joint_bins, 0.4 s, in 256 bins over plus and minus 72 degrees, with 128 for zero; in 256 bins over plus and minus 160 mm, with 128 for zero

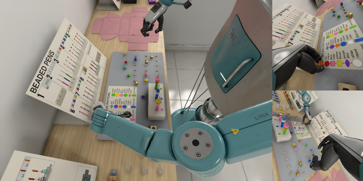R joints 77 72 -82 139 53 -59 45, 388 -209 212, 1 0 -100, 87 49 1, 18, tips 17 24 107, 17 70 108, 7 43 74. L joints 71 22 -93 49 107 -35 -43, 596 130 24, 0 0 -100, -57 82 0, 19, tips 15 -30 125, 24 -65 125, 6 -64 126. Torso joints 359. Base. Camera 438 398 660, 2 -55 -84, -100 -3 -1

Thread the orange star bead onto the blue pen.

128 128 128 128 128 128 128 46 128 128 128 128 128 128 128 128 128 128 128 128 127 128 128 127 0 128 124 128 128 134 128 128 135 128 128 128 128 128
